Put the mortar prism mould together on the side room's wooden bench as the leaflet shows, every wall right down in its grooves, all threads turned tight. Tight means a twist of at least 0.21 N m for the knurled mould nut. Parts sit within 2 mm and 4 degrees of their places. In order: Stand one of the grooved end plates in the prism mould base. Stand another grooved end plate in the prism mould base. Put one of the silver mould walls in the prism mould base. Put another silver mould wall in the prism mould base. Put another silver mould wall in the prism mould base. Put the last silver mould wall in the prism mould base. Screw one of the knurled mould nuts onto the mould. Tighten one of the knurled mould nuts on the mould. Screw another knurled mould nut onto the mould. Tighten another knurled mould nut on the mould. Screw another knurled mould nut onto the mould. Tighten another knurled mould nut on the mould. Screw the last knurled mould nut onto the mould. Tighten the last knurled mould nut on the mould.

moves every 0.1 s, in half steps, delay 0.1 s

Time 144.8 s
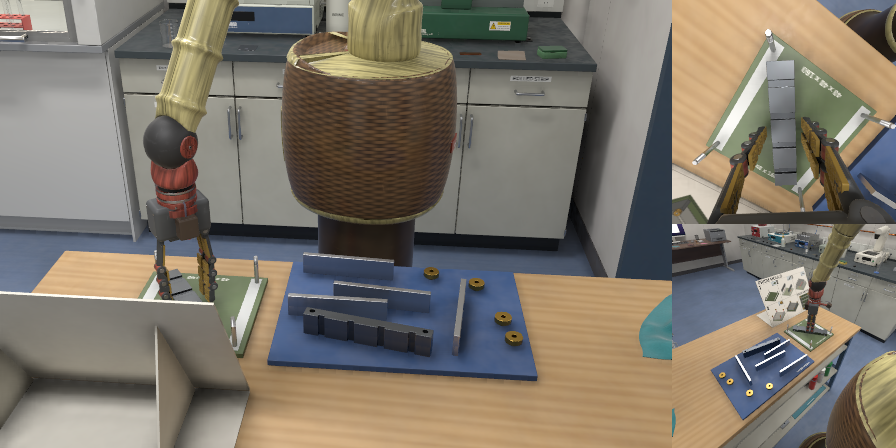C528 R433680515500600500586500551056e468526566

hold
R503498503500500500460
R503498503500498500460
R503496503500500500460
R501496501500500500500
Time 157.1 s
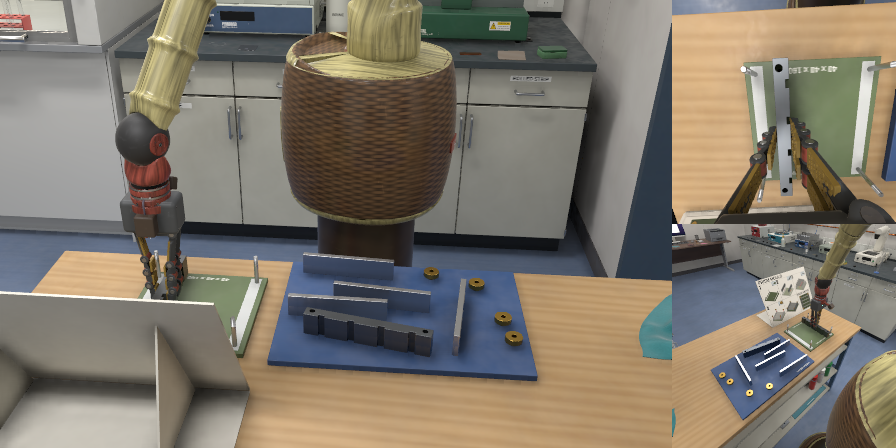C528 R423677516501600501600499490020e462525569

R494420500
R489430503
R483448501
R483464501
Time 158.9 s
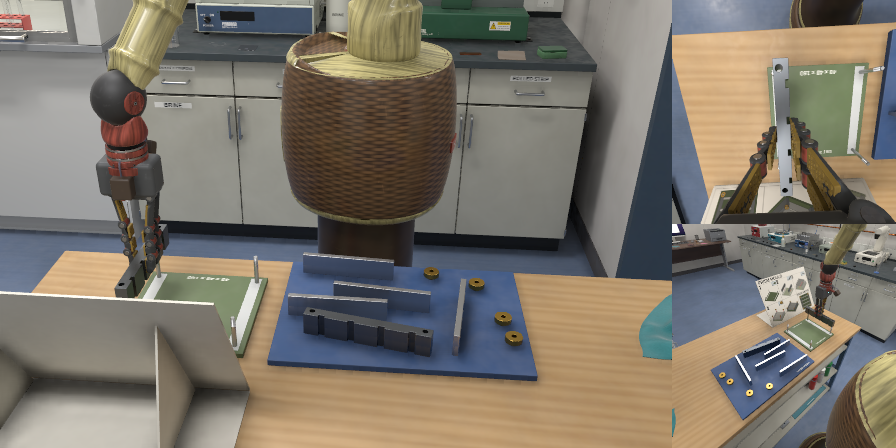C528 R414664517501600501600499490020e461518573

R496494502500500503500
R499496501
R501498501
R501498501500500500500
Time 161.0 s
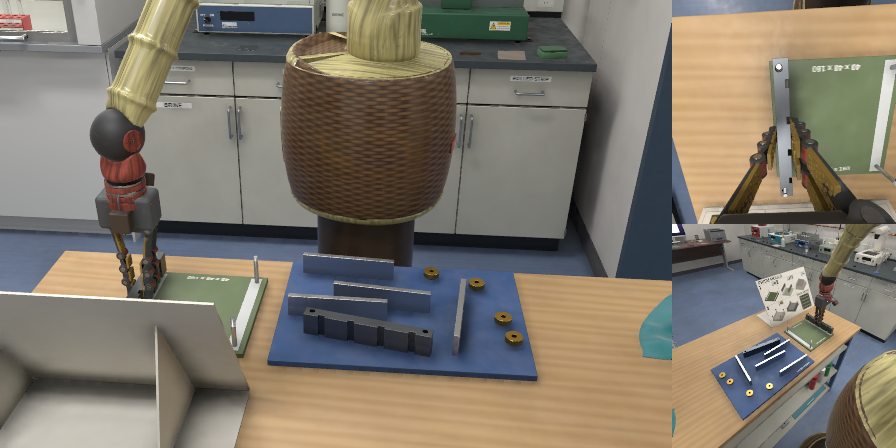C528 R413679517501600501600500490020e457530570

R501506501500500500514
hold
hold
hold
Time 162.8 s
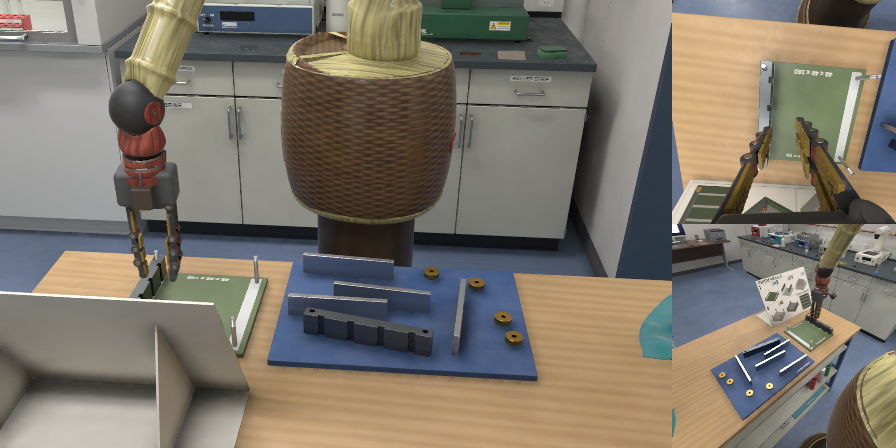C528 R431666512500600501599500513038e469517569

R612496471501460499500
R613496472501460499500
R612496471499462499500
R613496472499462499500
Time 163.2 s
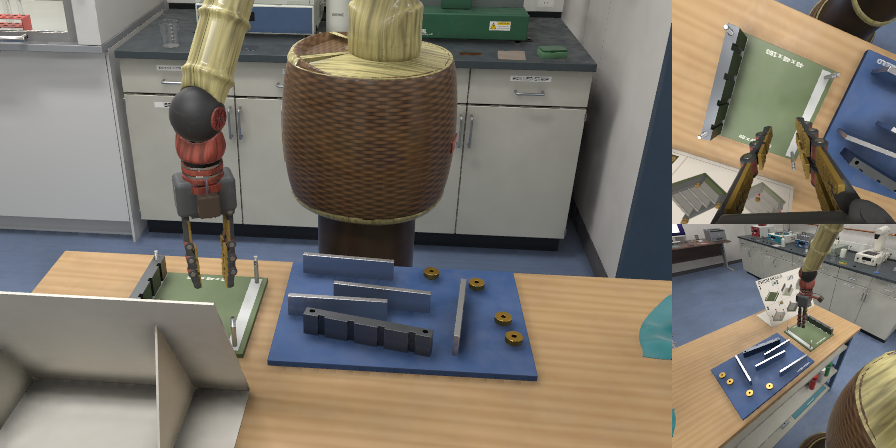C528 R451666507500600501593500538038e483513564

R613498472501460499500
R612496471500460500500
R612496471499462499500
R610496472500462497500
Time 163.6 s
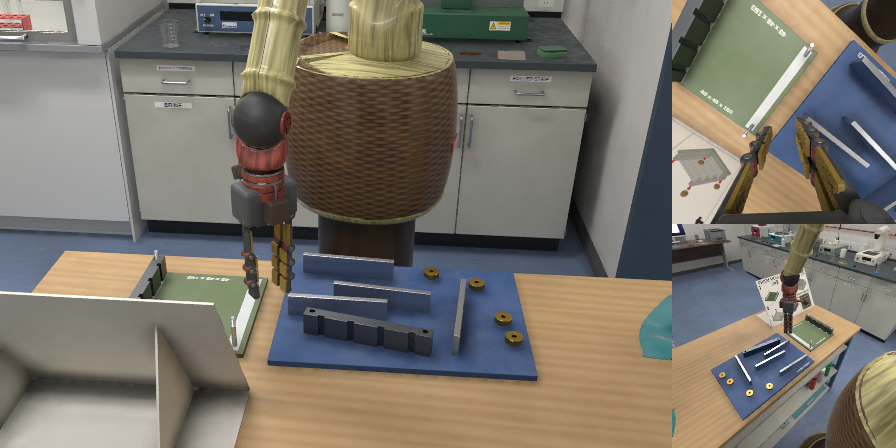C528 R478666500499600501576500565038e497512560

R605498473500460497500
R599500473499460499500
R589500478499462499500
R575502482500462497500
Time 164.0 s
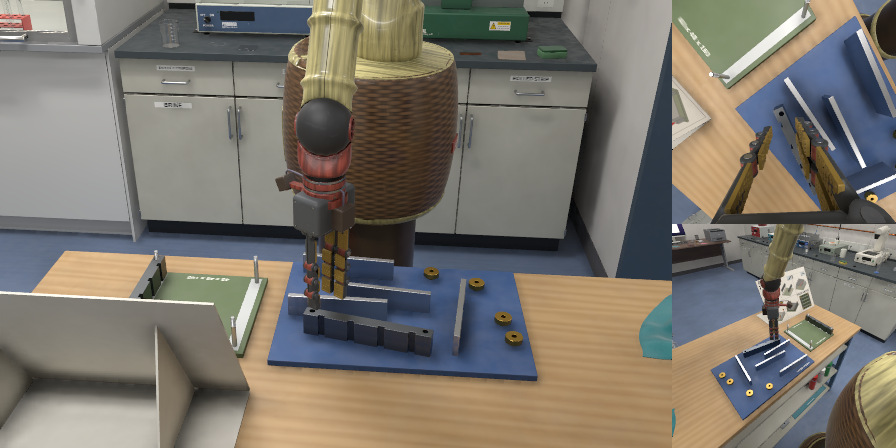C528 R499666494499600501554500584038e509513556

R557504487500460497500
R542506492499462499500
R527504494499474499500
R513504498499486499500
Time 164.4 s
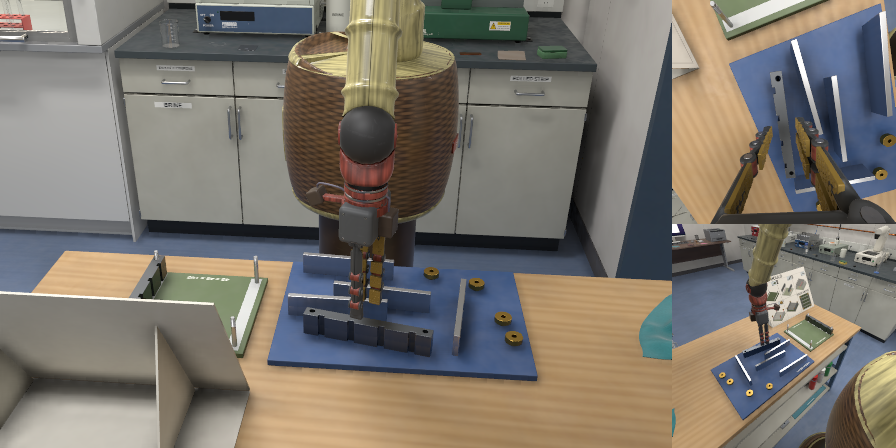C528 R509668492499600501531499595038e515515554

R506502500
hold
hold
hold
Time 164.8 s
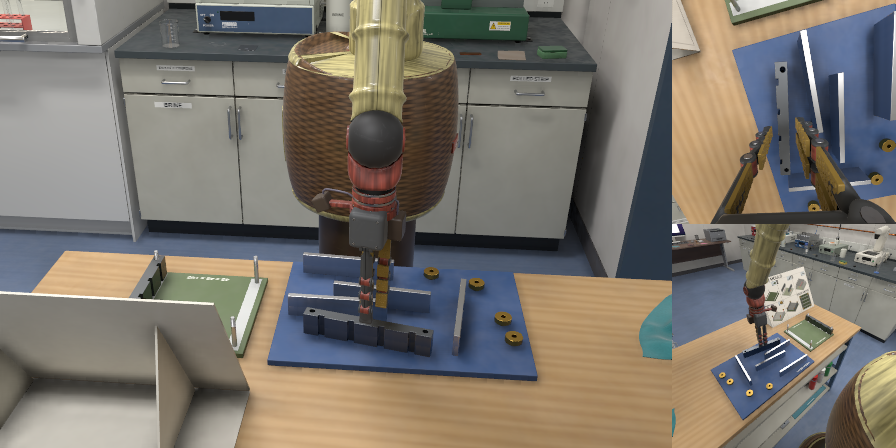C528 R510669491500600500529500596038e515515554

hold
R497496503
R495496503
hold
hold
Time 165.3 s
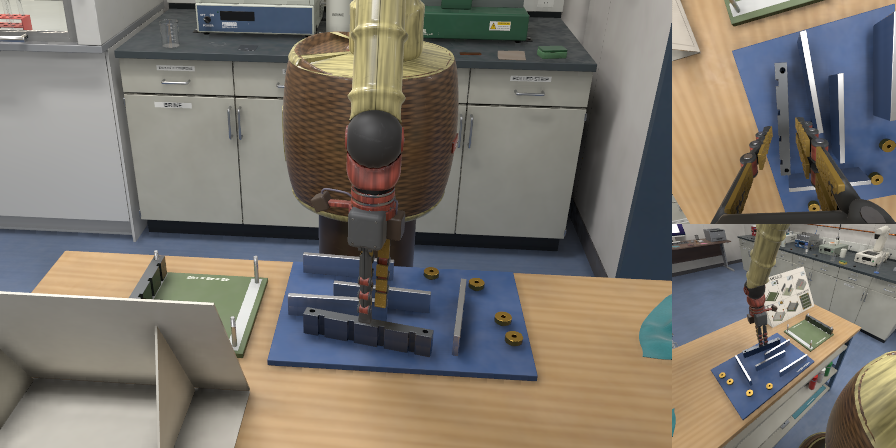C528 R509669491500600500529500596038e515515554

hold
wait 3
R497506503
R497516503
R497528503
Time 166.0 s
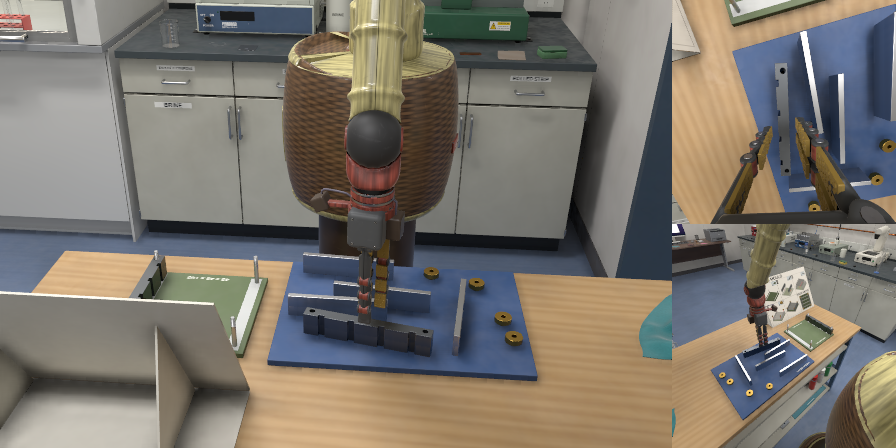C528 R509670492500600501529500596038e515517553

R497534503
R497534503
R500526503
R500514503
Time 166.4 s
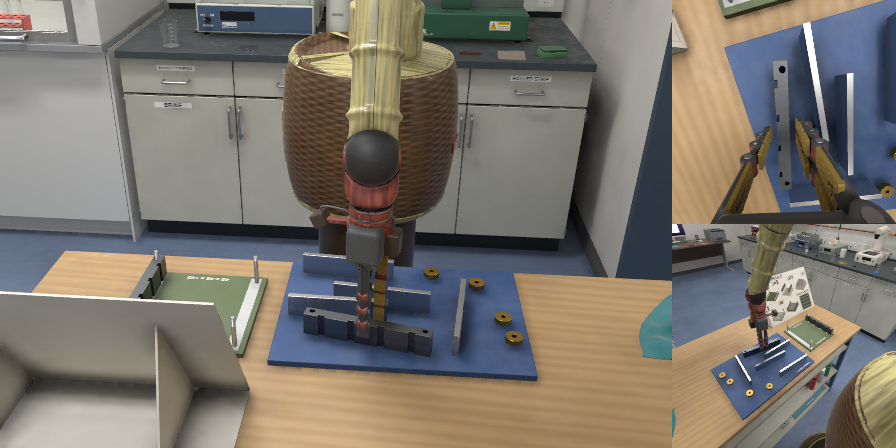C528 R509678491500600501529499596038e514522551

R499508504
hold
hold
R500496503500500500462
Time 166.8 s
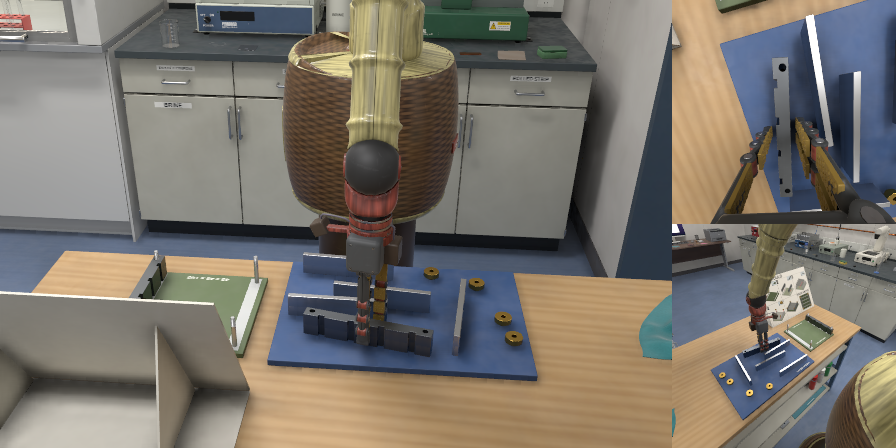C528 R509680492500600501529500596038e514523551

hold
hold
hold
hold
hold
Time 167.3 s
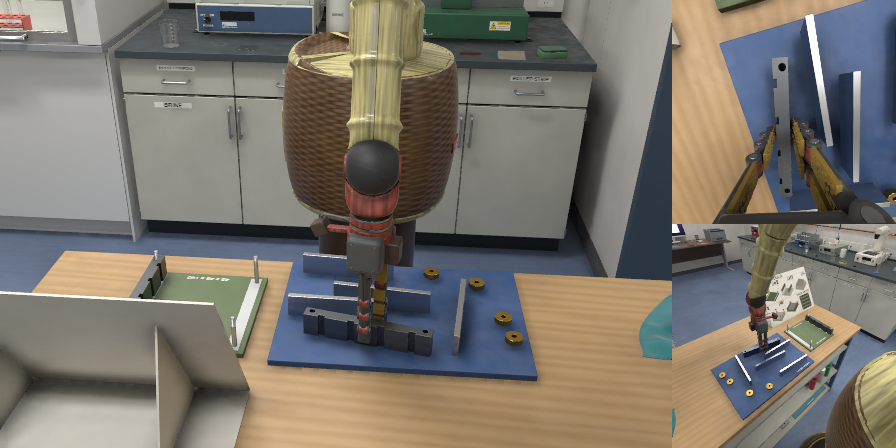C528 R509680492500600501529499596020e515523551

hold
hold
hold
hold
R497484503
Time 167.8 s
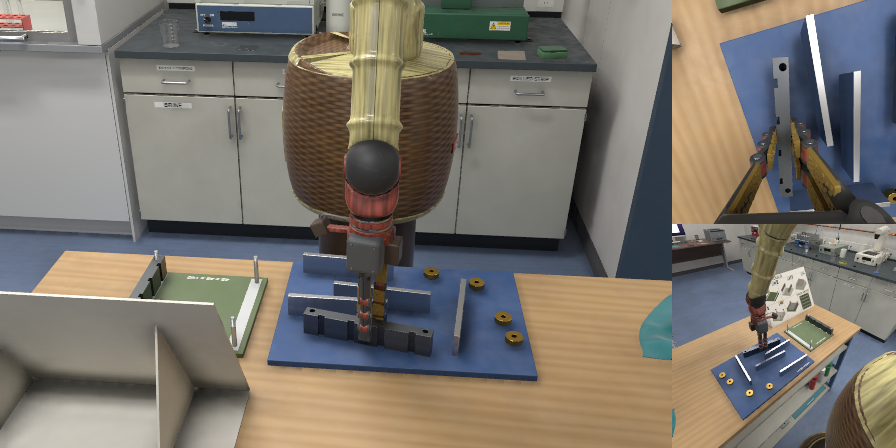C528 R509680492500600501529499596020e514523551

R497468503
R497434500
R496406502499502499500
R483398507499514499500
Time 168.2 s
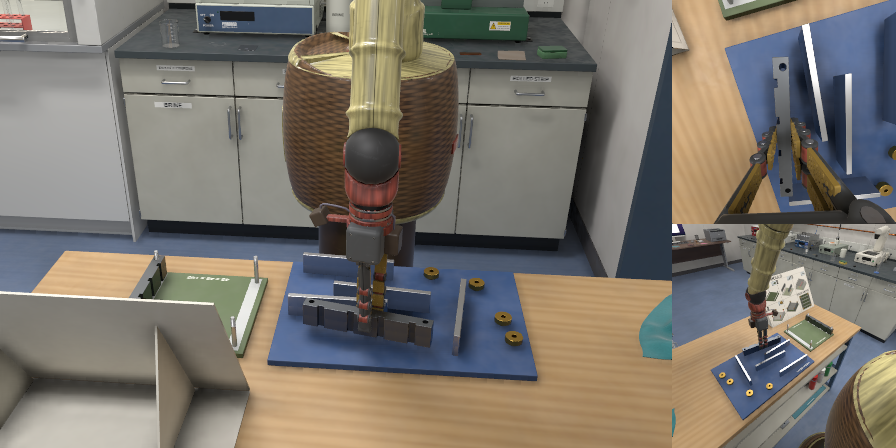C528 R509668492500600500531500595020e514515554

R470418516500526500500
R453446520500532500500
R445470523500536500500
R440480525500536500500
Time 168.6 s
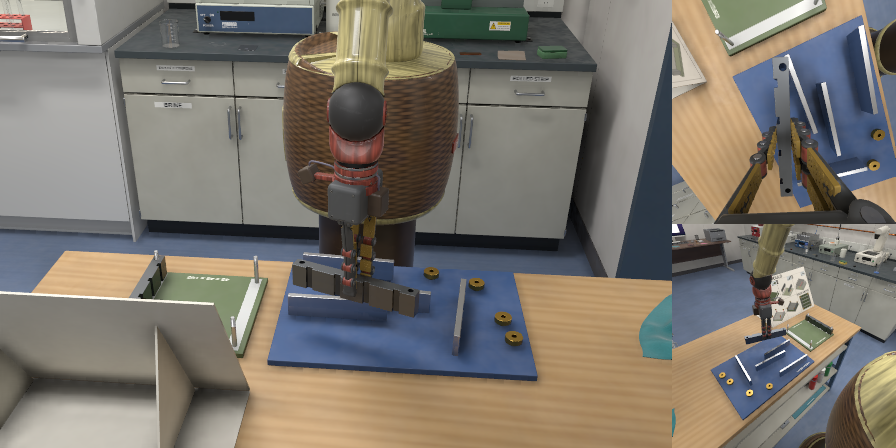C528 R501660496501600500550500587020e510507560

R441486527501536501500
R441488530501536501500
R441488530500536500500
R441488530500536500500
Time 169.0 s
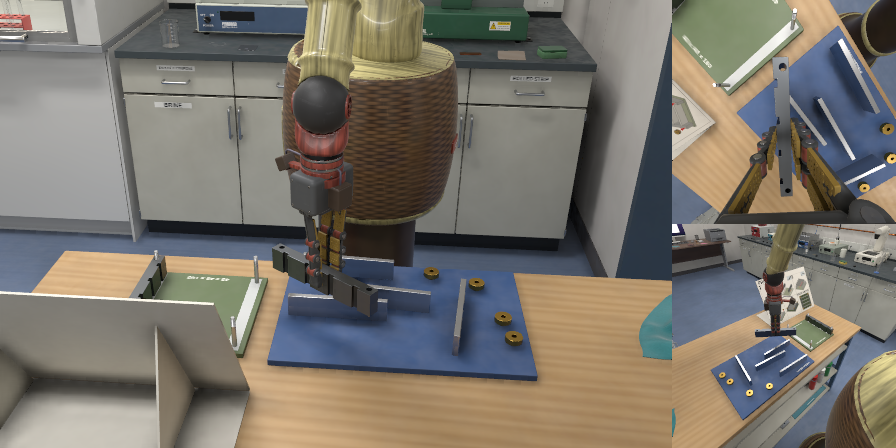C528 R488659501500600501571499570020e503505563

R441488527500538500500
R443490527500538500500
R445490526500536500500
R450490525501536501500
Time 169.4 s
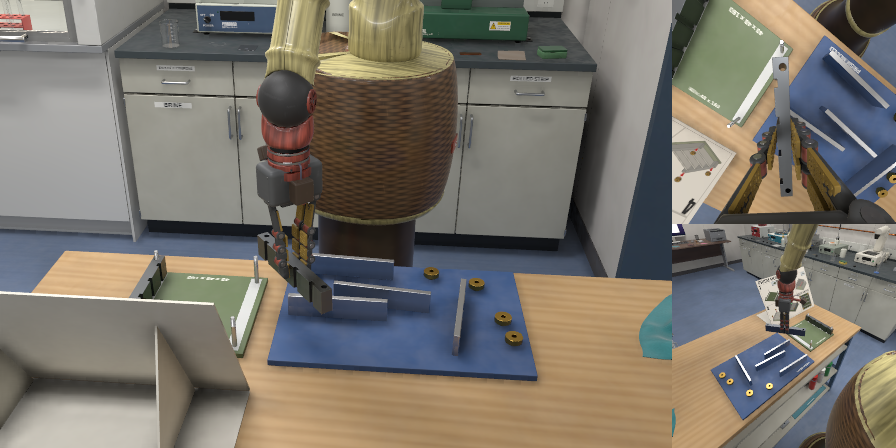C528 R476659506501600501588499548020e495505565

R456490522500536503500
R460492521499536501500
R464494519500536500500
R470498516500536500500
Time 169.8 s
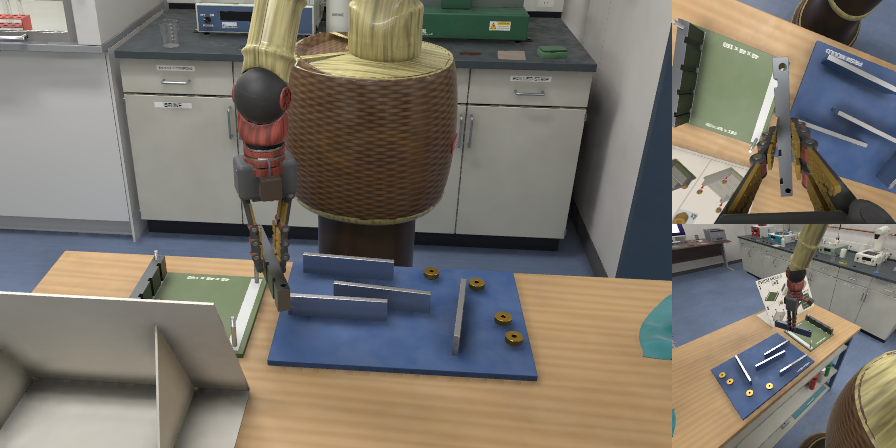C528 R467660510500600500597499522020e490505567

R475500513500536500500
R482502511500536500500
R486502509500534500500
R492502506500524500500
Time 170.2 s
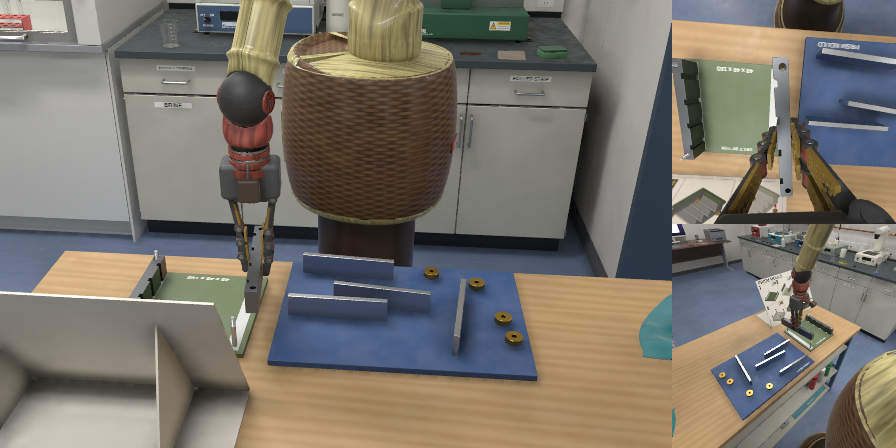C528 R463662512501600501600499496020e487507568

R496500504500512500500
hold
hold
hold
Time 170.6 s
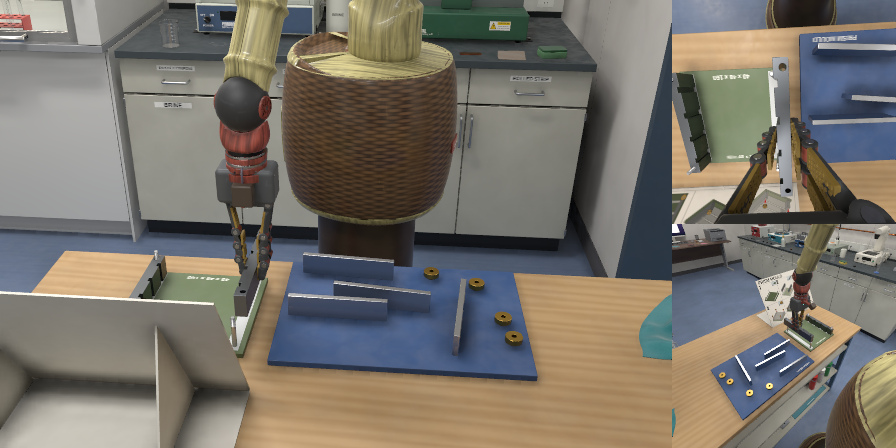C528 R462664512501600501600499491020e487508567

hold
hold
R501490501
R503490500
R504490501
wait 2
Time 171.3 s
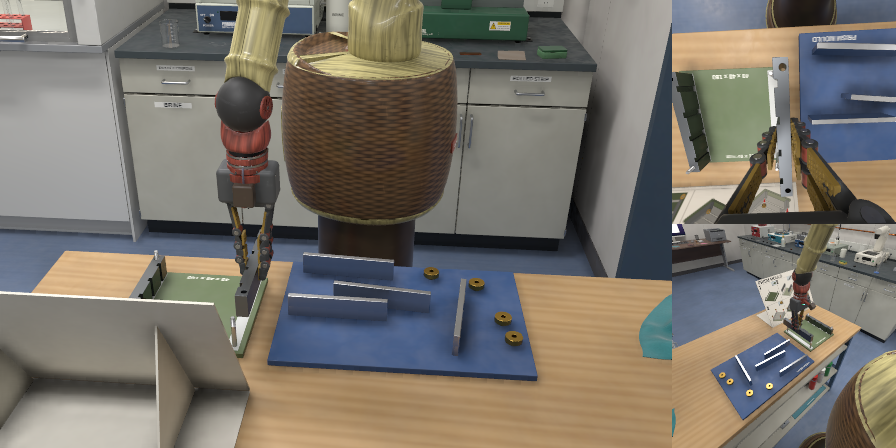C528 R463664512501600501600499491020e487508567

hold
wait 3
R492490500
R482492502
R476492503
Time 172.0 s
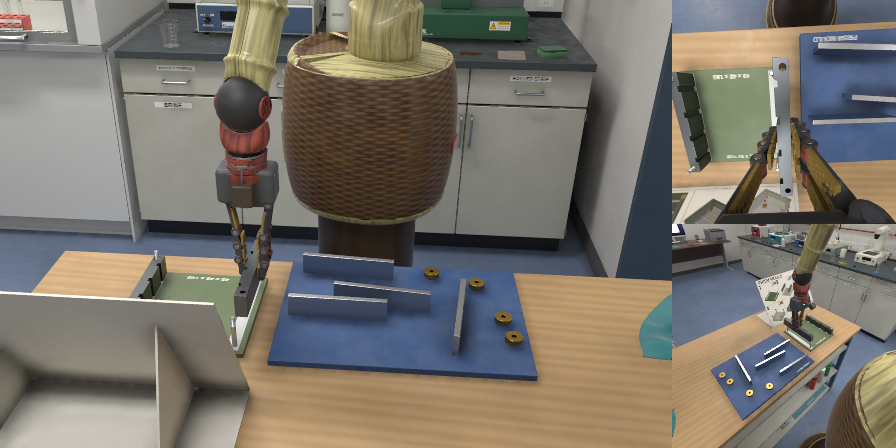C528 R461664512501600501600499491020e486508567

R480494504
R487494502
R493494502
R499494501
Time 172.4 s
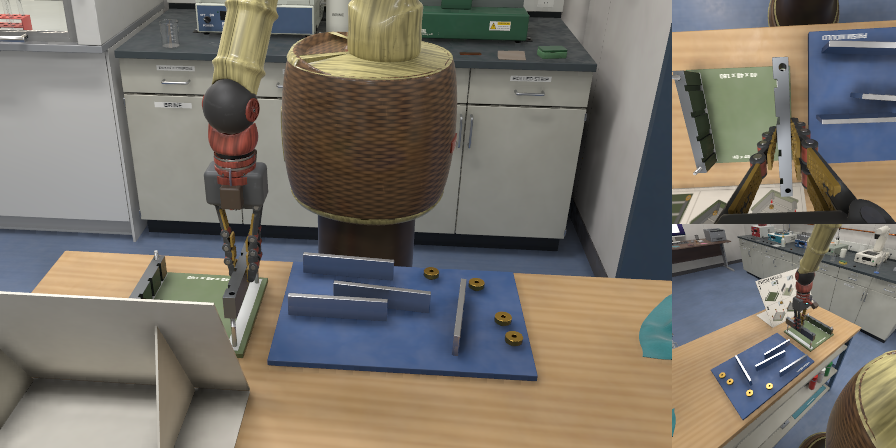C528 R457665512501600501600499491020e484509567

R501494501
R501496501501502501500
R501498501
R501498501500500500500
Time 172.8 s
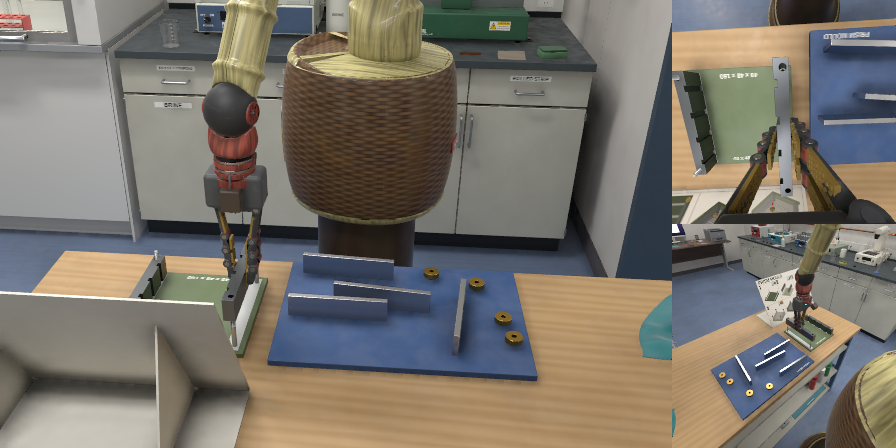C528 R457666512500600502599500490020e484511566

R501498501
R500494503
hold
hold
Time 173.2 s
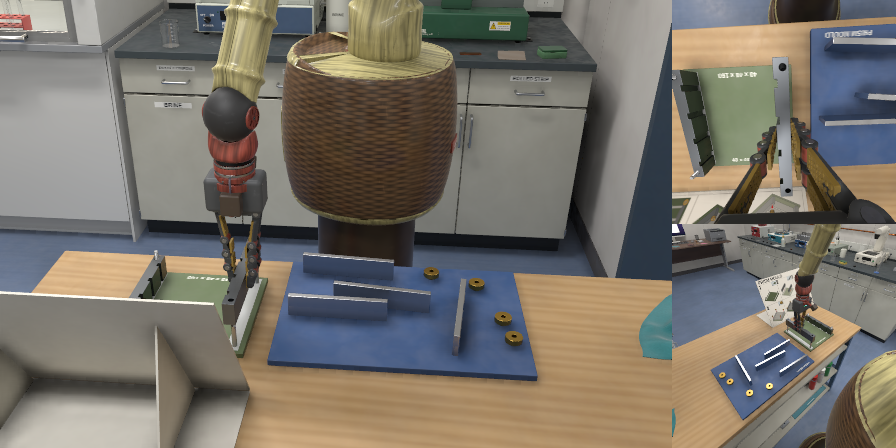C528 R457667512501600501600500490020e483511566

hold
R501500501
R501512501
R503524503
R501528501
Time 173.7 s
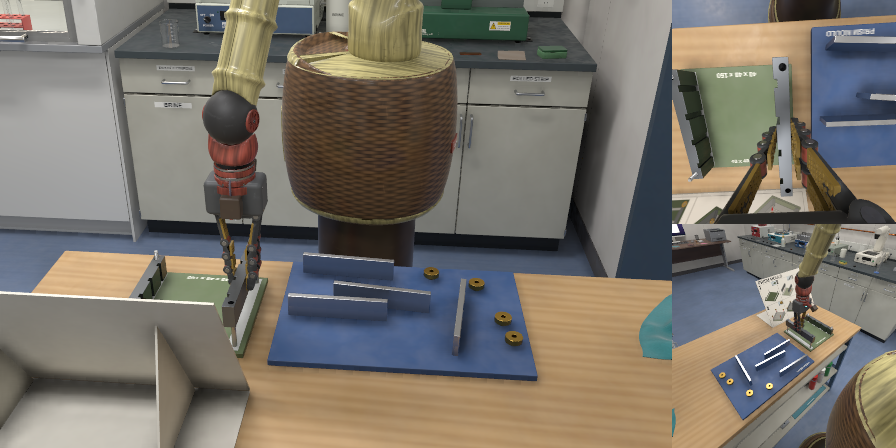C528 R457671513501600501600500490020e483515565

R501526501
R503520503
R503512503
R503506503
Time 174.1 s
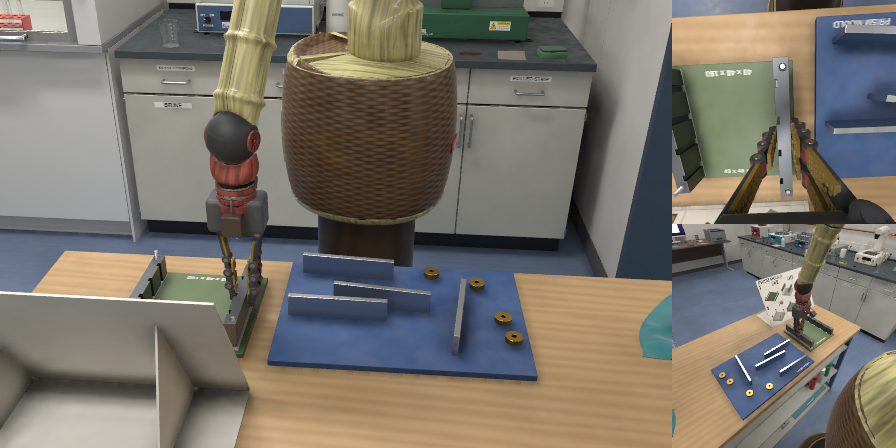C528 R458678512501600501600500490020e482520562

R501502501
R501506501500500500514
hold
hold
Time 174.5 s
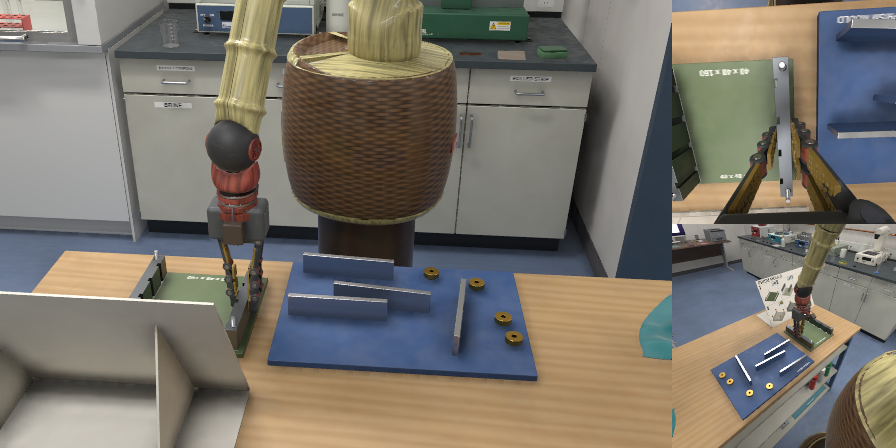C528 R458680513500600501600500490020e481521562

hold
hold
hold
hold
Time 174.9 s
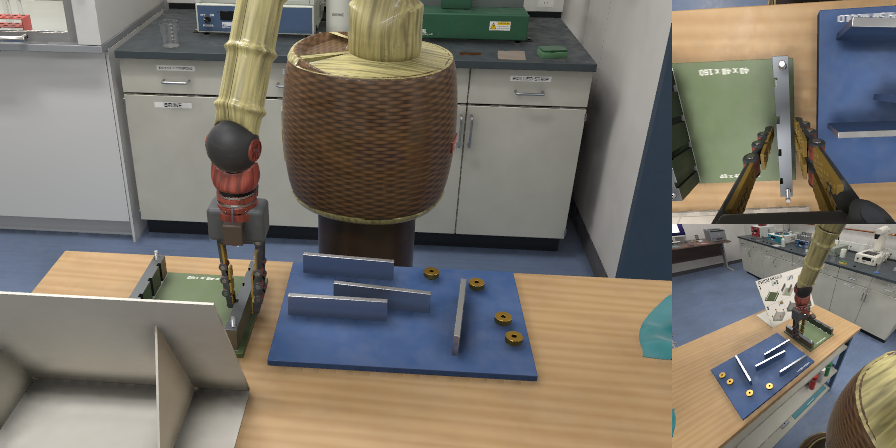C528 R458680512500600501600500490034e481522561

hold
hold
hold
R501484501500500500494
R503468500
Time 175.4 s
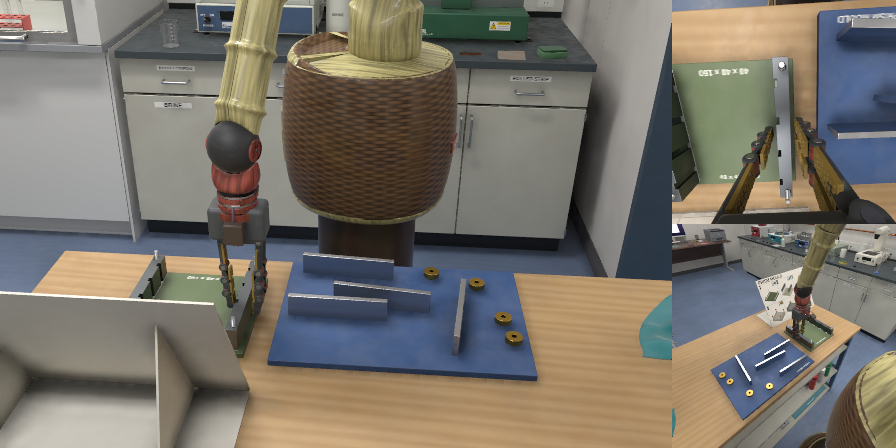C528 R458680513501600502600500490034e482521562

R508442500
R521428500
R554438497500502500500
R587464492500504500500
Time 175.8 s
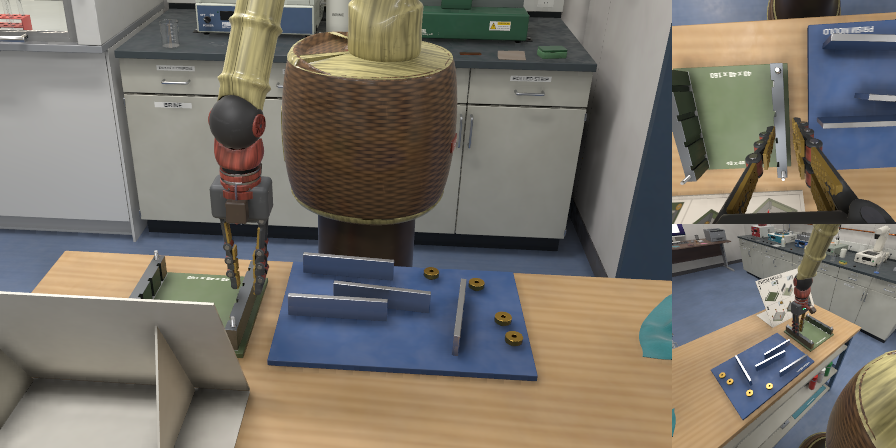C528 R463667512500600501599500490028e487511565

R608486490
R611494487500502500500
R608496487500504500500
R607498491501504499500
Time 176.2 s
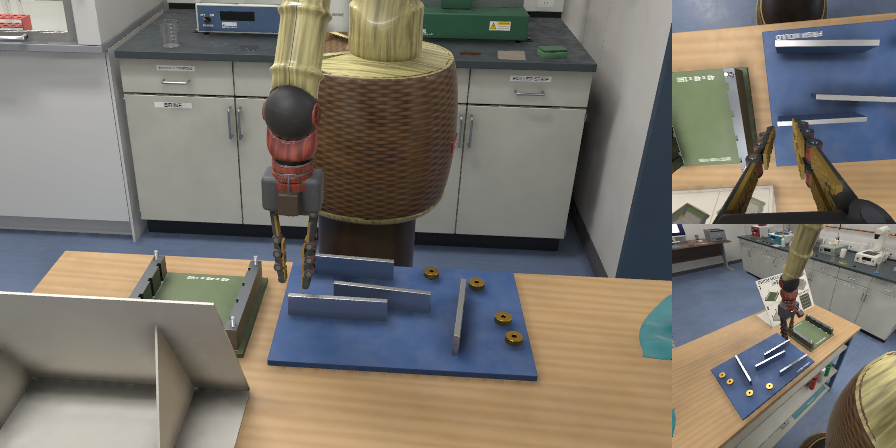C528 R485666509499600501599501487028e500508563

R607498491500504497500
R607498491
R607496491499504499500
R607496491
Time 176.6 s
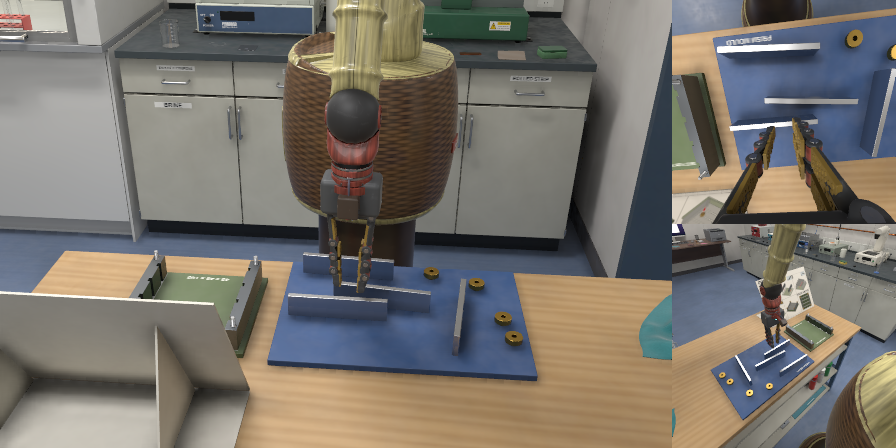C528 R508666507499600501599501484028e514507561

R606496490500504497500
R603498490
R597498490500504497500
R592498491
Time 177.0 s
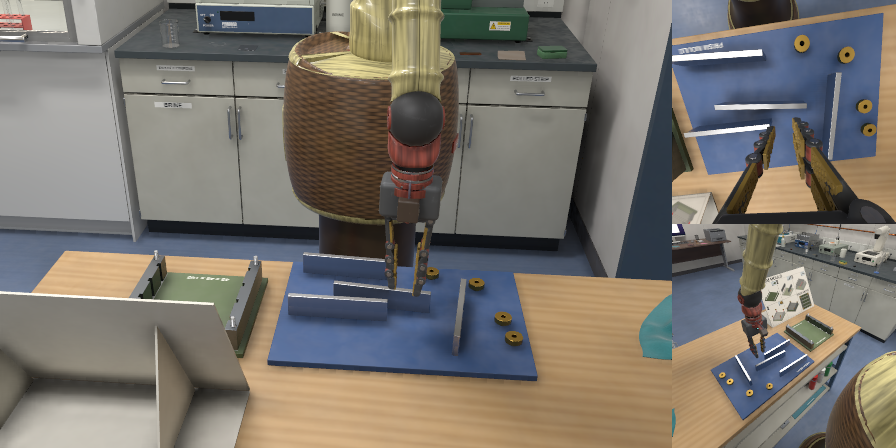C528 R530666505499600501598501482028e527508560

R580500494499504499500
R568502496
R552504498
R540506498500502497500
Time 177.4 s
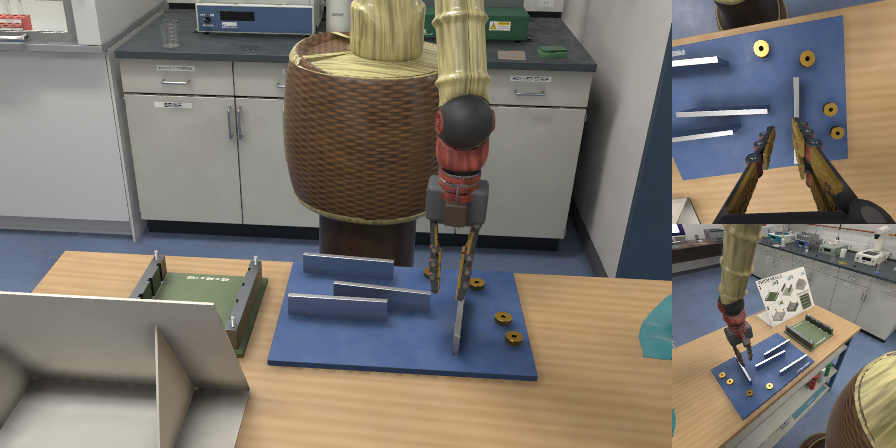C528 R545667503499600501598501480028e537510560

R524506500500504497500
R513506501
hold
R500498503500500500500
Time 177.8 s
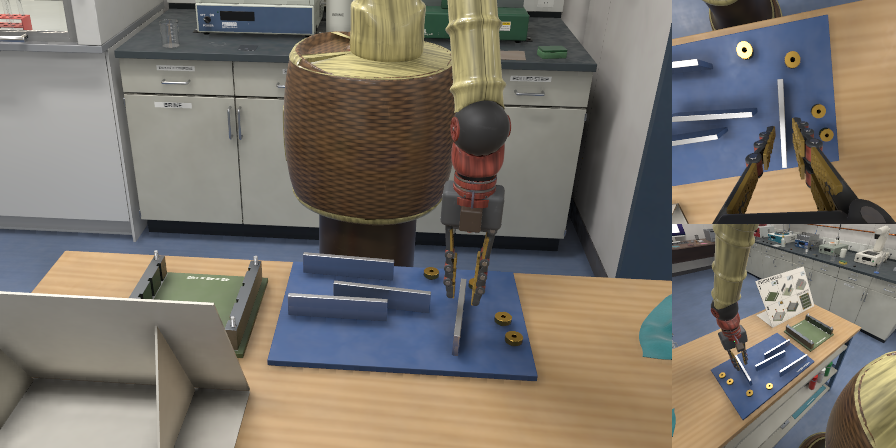C528 R549669503500600501598500478028e539512559

hold
hold
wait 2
R496496502
R495496503
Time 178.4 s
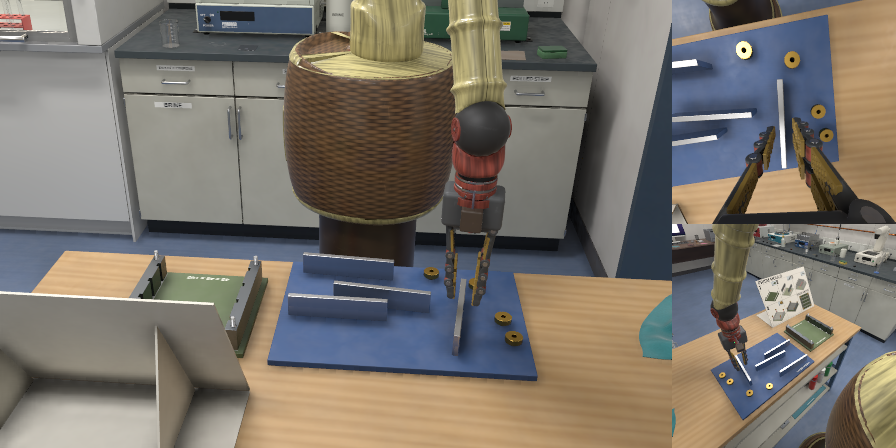C528 R549669503500600501598500478028e539511559

hold
hold
hold
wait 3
R499506501
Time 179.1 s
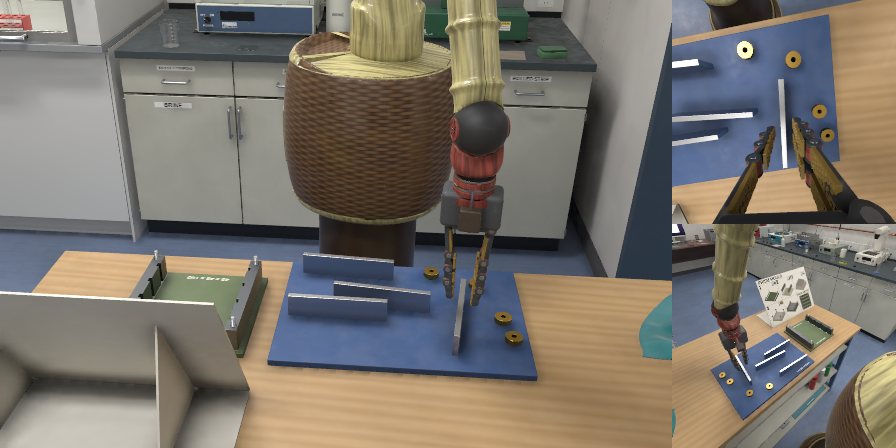C528 R548669503500600501598500478028e538511559

R497516500
R496530502
R497538500
R499538504
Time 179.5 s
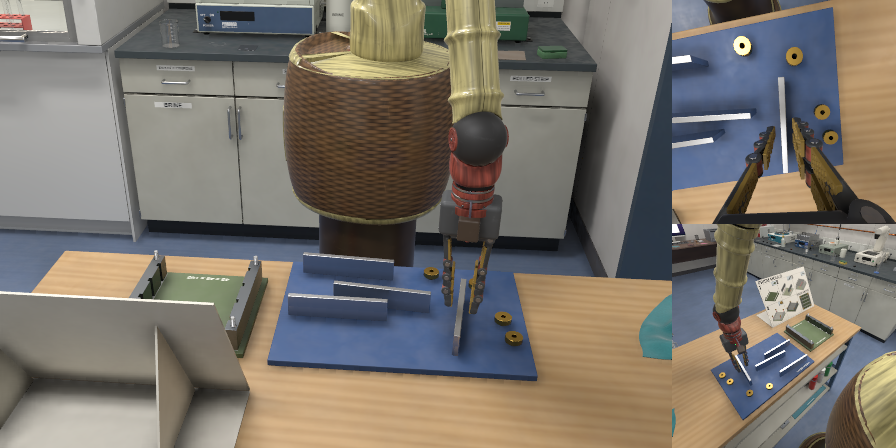C528 R548676503500600501598500478028e539516556

R500526503
R499514501
R499508501
hold
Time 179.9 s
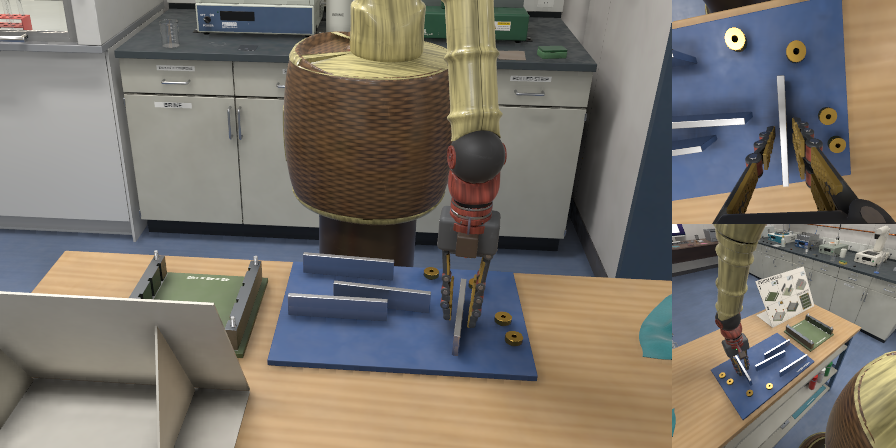C528 R548681503500600501598500478028e539520555

hold
R499496501500500500472
hold
hold
R499496504
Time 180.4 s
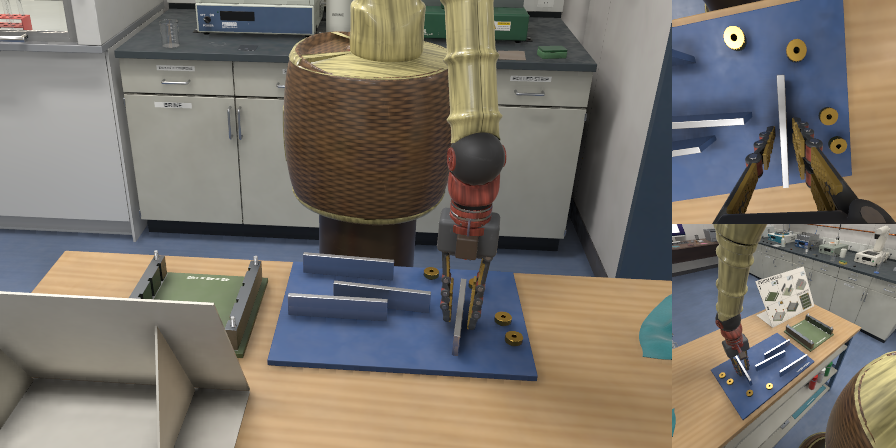C528 R548681503500600501598500478028e539520554

hold
hold
hold
hold
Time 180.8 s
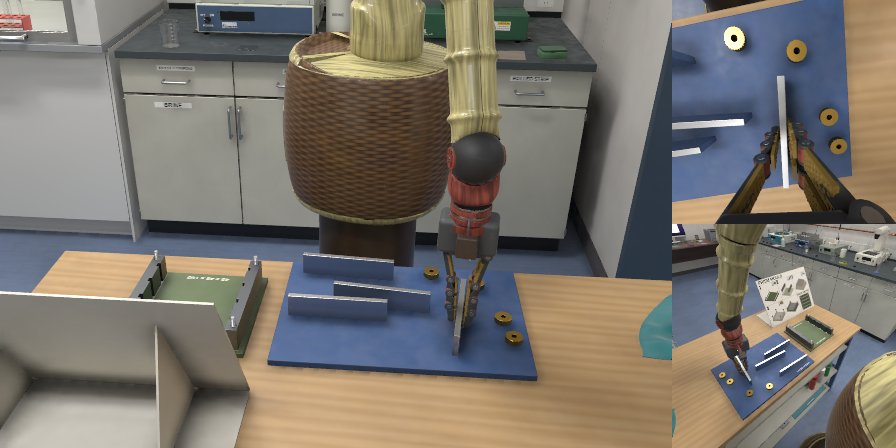C528 R548681503500600501598500478010e539520555

hold
hold
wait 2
R499484501
R499466501
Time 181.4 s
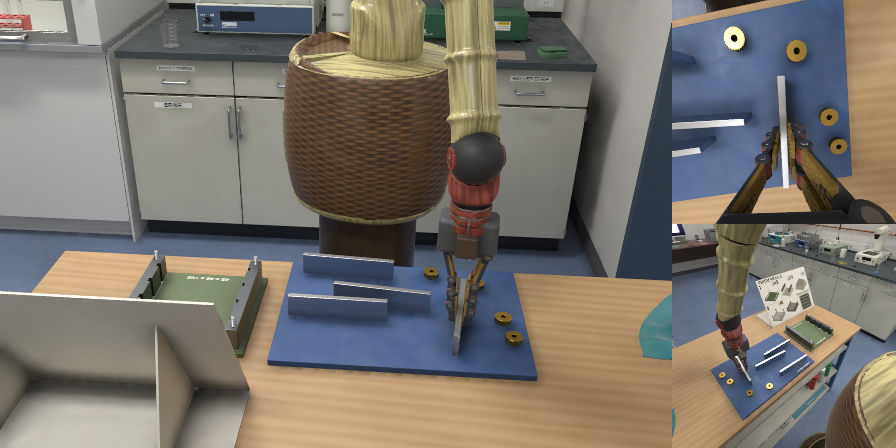C528 R548681503500600501598500478010e539520555

R497434500
R487408502499502499500
R452416500499514499500
R415442499500528500500
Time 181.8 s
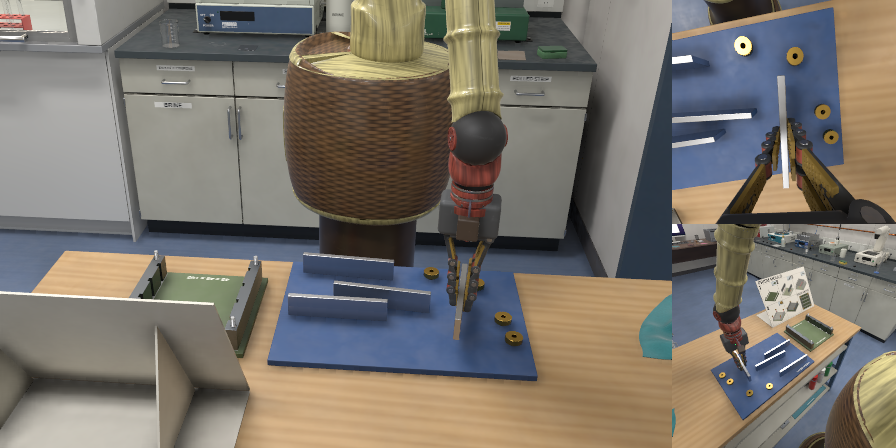C528 R545666503500600500597500475010e536509560

R392472498501534501500
R388486494501536501500
R388494494500536500500
R388494496499536501500
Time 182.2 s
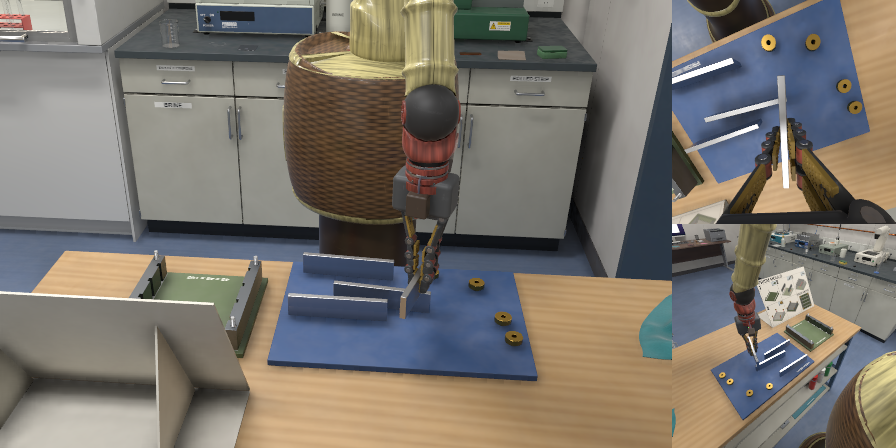C528 R522663501501600501587500451010e522507560

R387492498499536501500
R387492498500536503500
R385492497499534501500
R388494496499534501500
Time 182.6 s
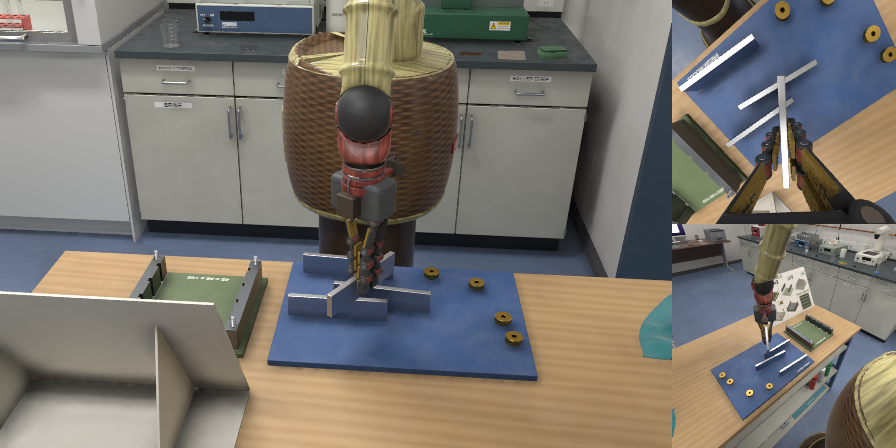C528 R501663500501600501574500432010e508508561

R386494495499536501500
R386492495500536503500
R387494498501536501500
R387492498500534500500
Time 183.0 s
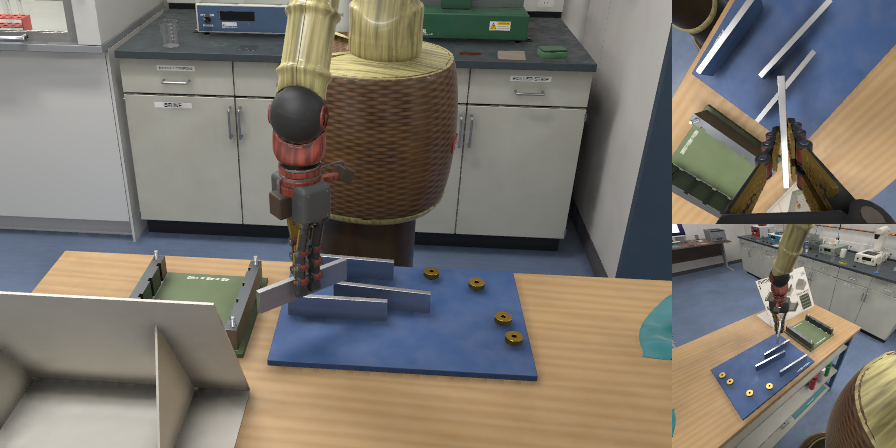C528 R478663499501600501554500416010e495512561

R385494497499534501500
R388494496499534501500
R395494497499536501500
R401492497499536501500
